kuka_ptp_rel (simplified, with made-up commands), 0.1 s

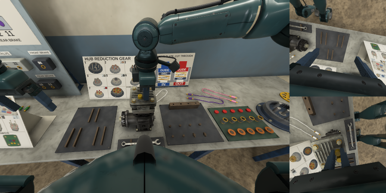R joints 117 16 -103 103 114 -80 -12, 383 -5 1049, 0 0 -100, -100 -6 0, 16. L joints 94 87 -68 128 107 -110 44, 301 356 1079, 0 0 -100, 0 100 0, 110. Torso joints 393. Base. Head 0 46. Camera 111 0 1322, 70 0 -72, 0 -100 0

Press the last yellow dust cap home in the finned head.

R: PTP_REL {A1 0.01, A2 0.01, A3 0.00, A4 0.05, A5 -0.02, A6 0.02, A7 0.04}
R: GRIP(0.2)
L: PTP_REL {A1 0.00, A2 0.04, A3 0.00, A4 0.05, A5 0.00, A6 0.02, A7 0.00}
